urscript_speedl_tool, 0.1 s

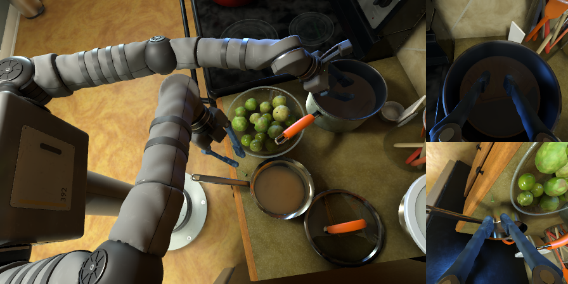R -42 631 175, 42 85 -32, 61 0 79, 16. L 286 652 372, 76 65 -6, -12 6 -99, 30. Camera 740, -16 93 33, 99 17 0

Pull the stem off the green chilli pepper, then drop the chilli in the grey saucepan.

speedl(in_tool([0.000, 0.000, 0.000, 0.00, 0.00, 0.00]), a=5) # right
rq_move(222) # right
speedl(in_tool([0.063, 0.001, -0.095, 0.00, 0.00, 0.00]), a=5) # left
rq_move(131) # left
